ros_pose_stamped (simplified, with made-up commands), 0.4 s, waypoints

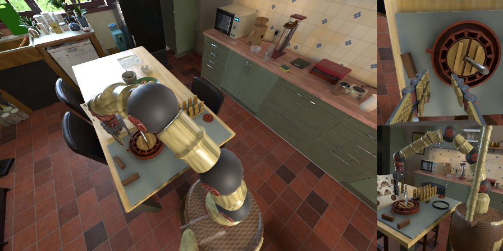R 525 403 215, -5 -2 -100, 29 -96 1, 46. Base. Camera 46 174 910, 53 -19 -82, -33 -94 1
pose: {position: {x: 0.5250, y: 0.4028, z: 0.2146}, orientation: {x: 0.989, y: 0.149, z: -0.025, w: 0.006}}
gripper: {position: 0.0461}
base: {forward: 0.0000, left: 0.0000, turn_left: 0.000}

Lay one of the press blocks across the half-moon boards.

pose: {position: {x: 0.4579, y: 0.5028, z: 0.1216}, orientation: {x: 0.971, y: 0.238, z: -0.003, w: -0.003}}
base: {forward: 0.0000, left: 0.0001, turn_left: 0.000}
